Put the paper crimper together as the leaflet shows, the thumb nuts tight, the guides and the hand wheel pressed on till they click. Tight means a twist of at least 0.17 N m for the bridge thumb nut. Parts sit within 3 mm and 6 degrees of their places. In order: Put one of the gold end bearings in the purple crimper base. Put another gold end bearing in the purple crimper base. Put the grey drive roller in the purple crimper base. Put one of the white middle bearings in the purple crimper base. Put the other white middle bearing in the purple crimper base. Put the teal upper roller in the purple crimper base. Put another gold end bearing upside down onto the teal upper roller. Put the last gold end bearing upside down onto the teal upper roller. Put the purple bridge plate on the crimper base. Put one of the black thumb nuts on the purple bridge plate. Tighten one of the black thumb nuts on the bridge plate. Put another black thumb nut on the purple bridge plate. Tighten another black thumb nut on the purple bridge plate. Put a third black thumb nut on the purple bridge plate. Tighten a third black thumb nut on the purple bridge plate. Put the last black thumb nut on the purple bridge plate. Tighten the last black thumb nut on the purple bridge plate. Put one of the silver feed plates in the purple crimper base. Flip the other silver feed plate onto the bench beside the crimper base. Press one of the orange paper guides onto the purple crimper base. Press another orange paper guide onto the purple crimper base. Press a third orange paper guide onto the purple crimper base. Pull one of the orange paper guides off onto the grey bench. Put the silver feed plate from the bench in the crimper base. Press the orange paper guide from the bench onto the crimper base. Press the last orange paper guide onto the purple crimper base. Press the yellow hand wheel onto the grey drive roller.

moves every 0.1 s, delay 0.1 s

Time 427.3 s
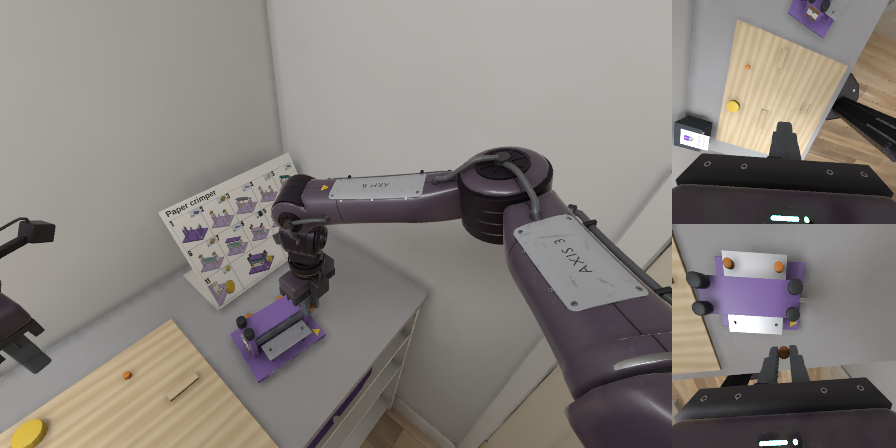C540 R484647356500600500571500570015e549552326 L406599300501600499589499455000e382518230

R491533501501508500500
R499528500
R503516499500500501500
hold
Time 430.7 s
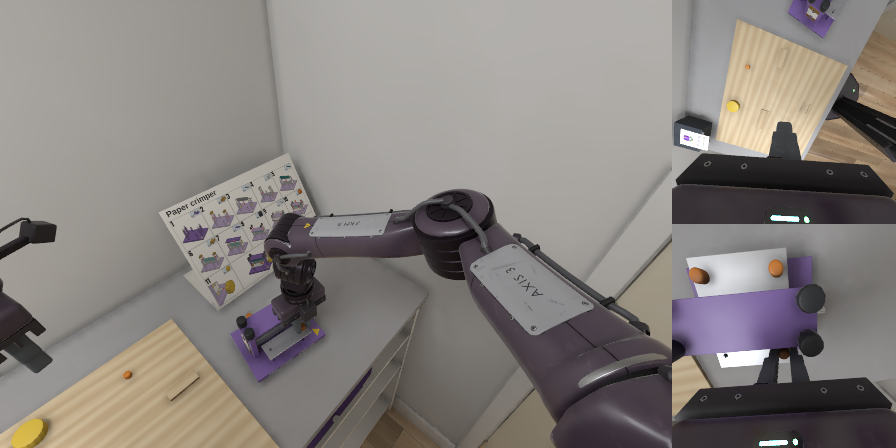C540 R480668356500600500578500563015e538565325 L405599300501600499589499455000e381518231

R501497499
R501496499
hold
hold
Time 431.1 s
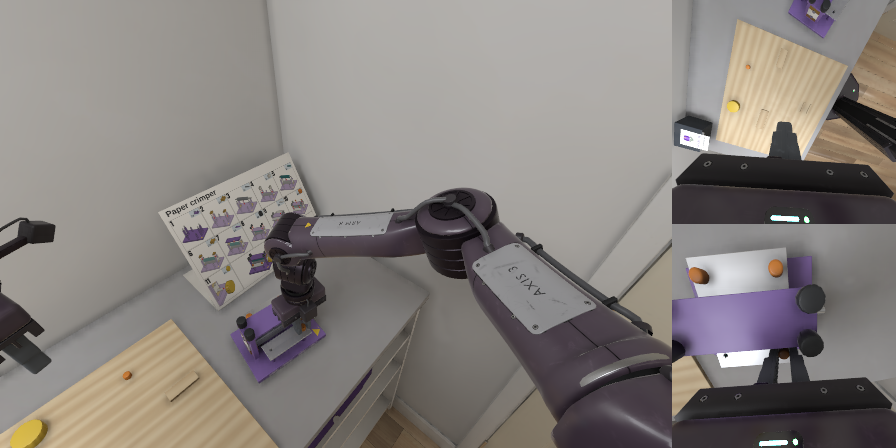C540 R480668355500600500578500563015e539565324 L406599300501600499589499455000e382518230

R501496499500500500510
hold
hold
hold
hold
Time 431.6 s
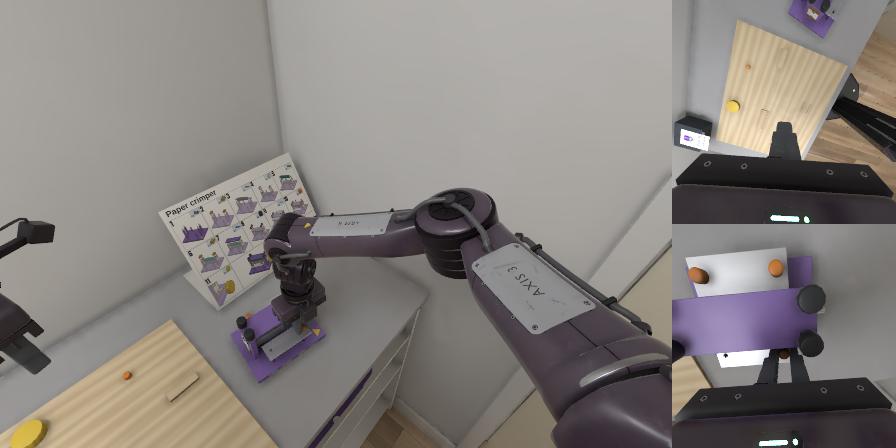C540 R480667356500600500578500563020e539564324 L406599299501600499589499455000e382518230

hold
R502495499
R502485499e500490501
R502473499e503483502
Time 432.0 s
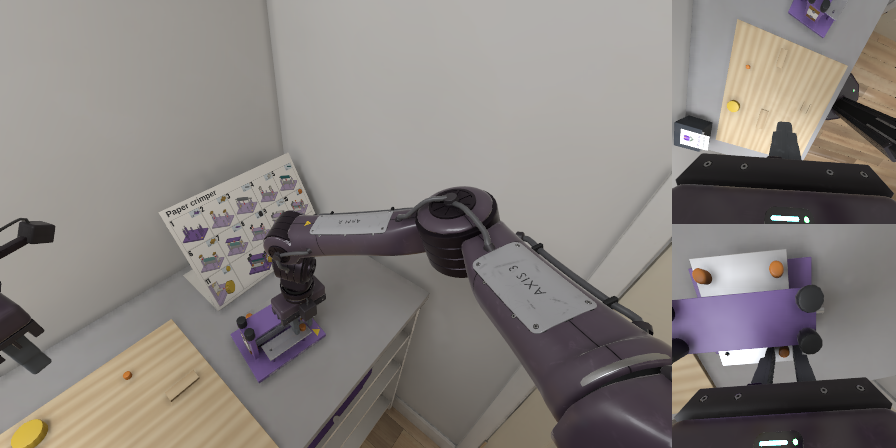C540 R480666356500600500578500563025e539564325 L406599300501600499589499455000e382518230

R502464498e506481501
R502464498e504482501
R501472499
R501483499
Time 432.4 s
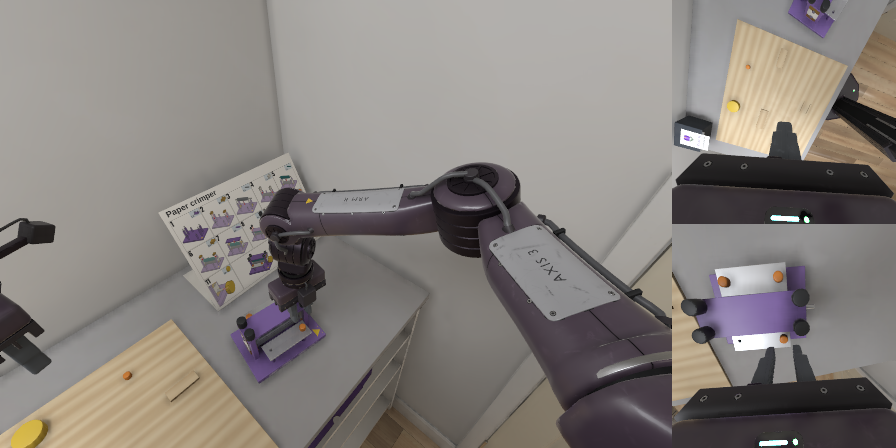C540 R480652356500600500578500563025e543555326 L406599300501600499589499455000e382518230

R501492500
hold
hold
hold
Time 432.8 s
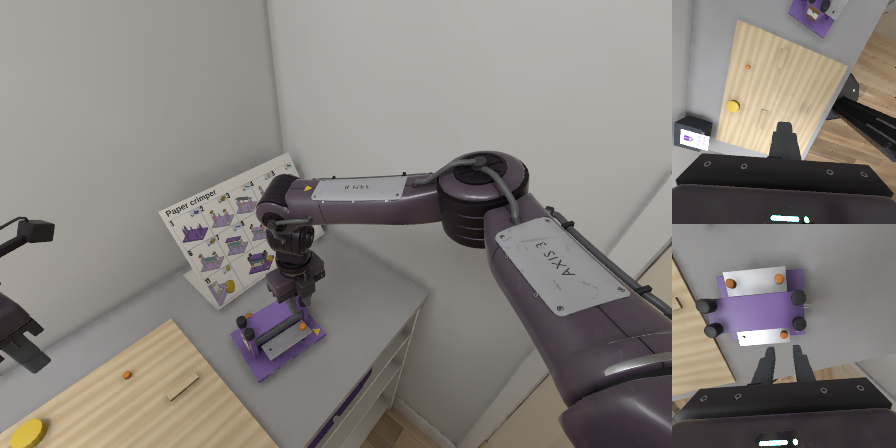C540 R480647356500600500578500563025e543553326 L406598300501600499589499455000e382518230

R502499498
hold
B500500505
B500501515
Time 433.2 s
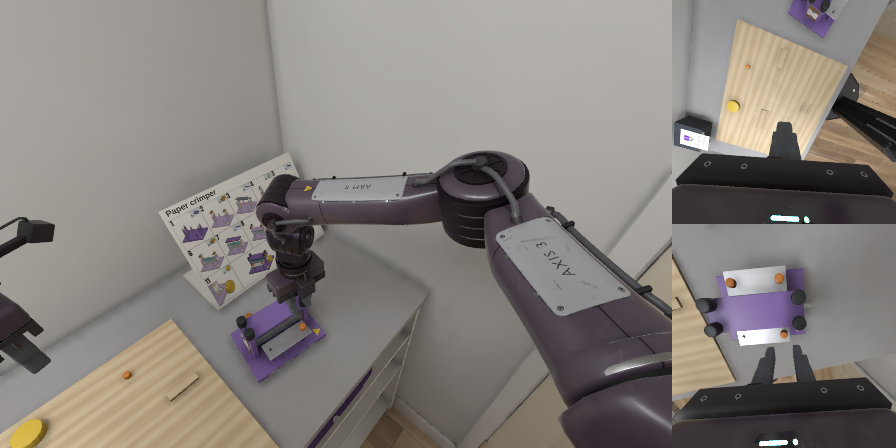C540 R480647356500600500578500563025e543553326 L406598300501600499589499455000e382518230

B500502526
B499503536
B499504545
B499505554
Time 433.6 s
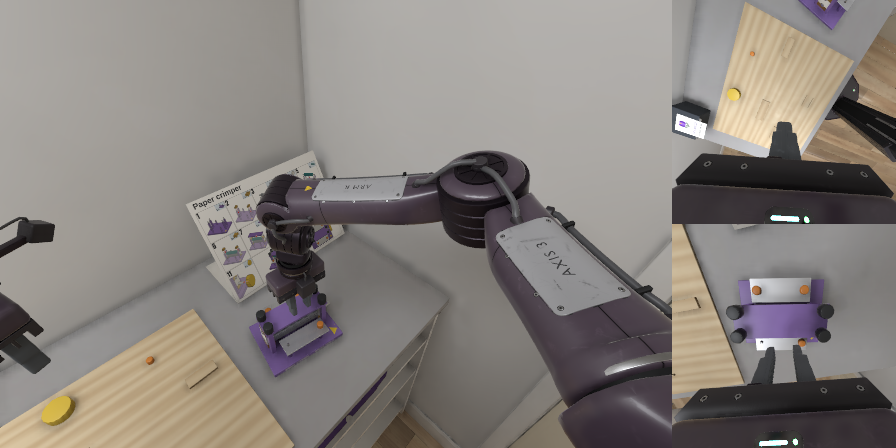C540 R480647355500600500578500563025e545553324 L405598299500600499589499455000e382518232

B499505561
B499506567
B499506572
B498506575
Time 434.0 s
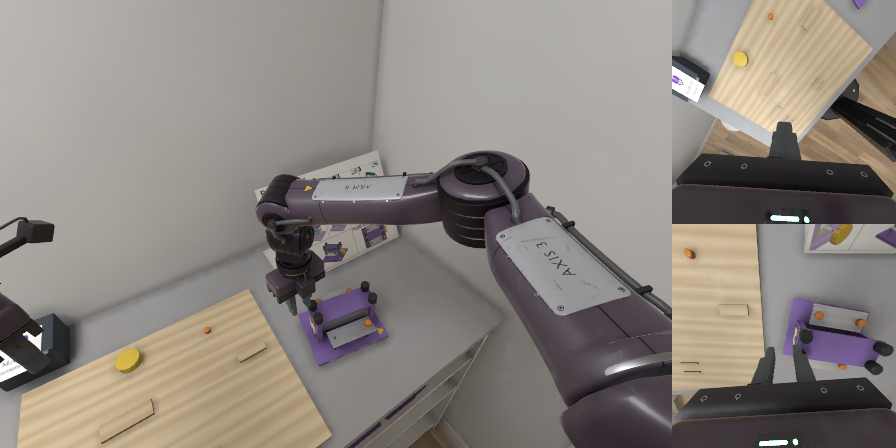C540 R480647356500600500578500563025e546553324 L406598299501600499589499455000e382518233

B498506578
B499507578
B499507578
B498506575
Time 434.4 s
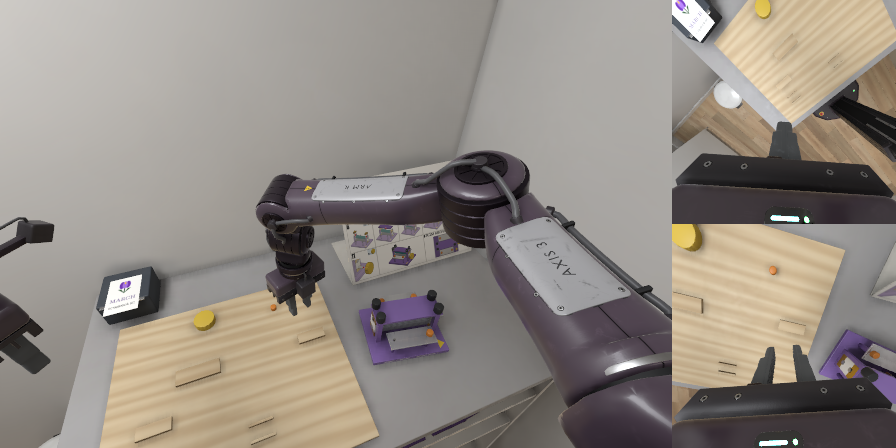C540 R480647356500600500578500563025e547553324 L406598299501600499589499455000e382518234

B498506571
B499505566
B499505559
B499504552
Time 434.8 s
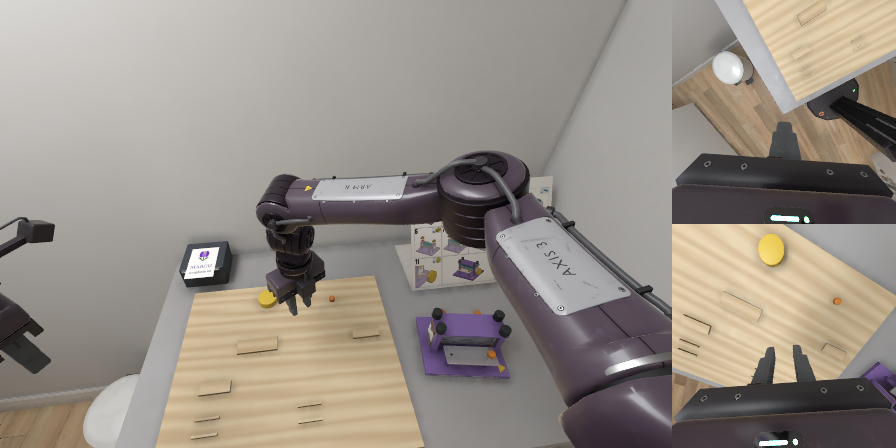C540 R480647356500600500578500563025e547553325 L406598300501600499589499455000e383518233

B499504543
B500503533
B500502523
B500501513
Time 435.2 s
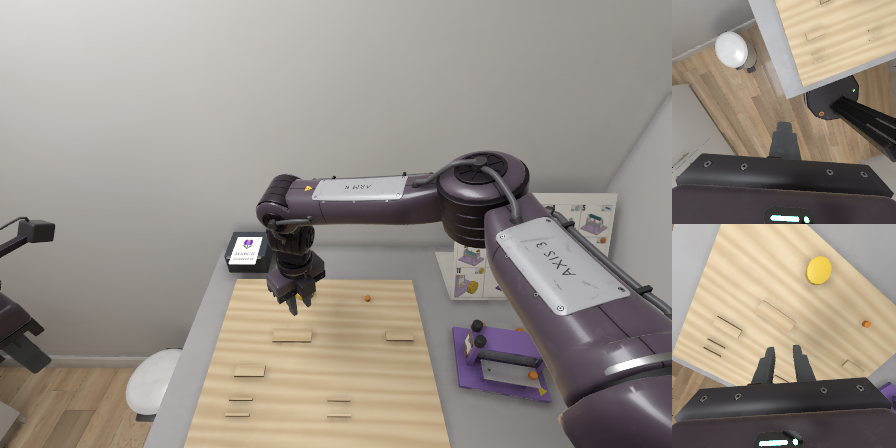C540 R480647356501600500578500563025e545553326 L406598300501600499589499455000e382518232

hold
hold
hold
hold
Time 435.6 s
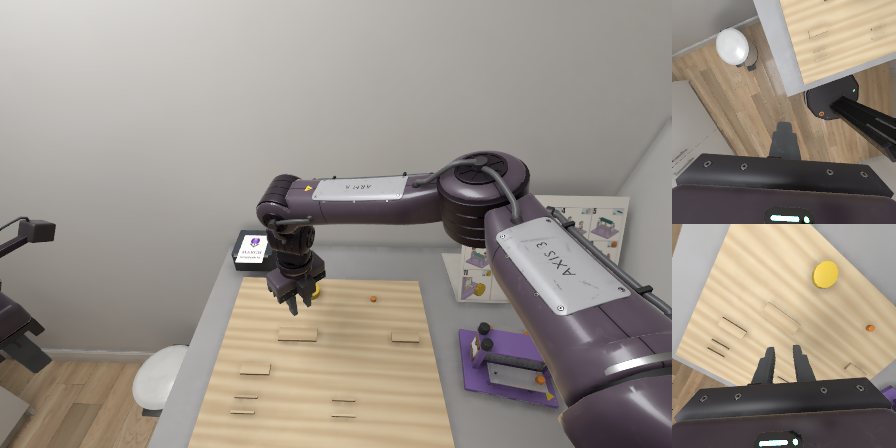C540 R480647356500600500578500563025e543553326 L406598300501600499589499455000e382518230

hold
R508493503500501500500e502493500
R518489510500502500503e507486500
R531492519500503500500e516491501
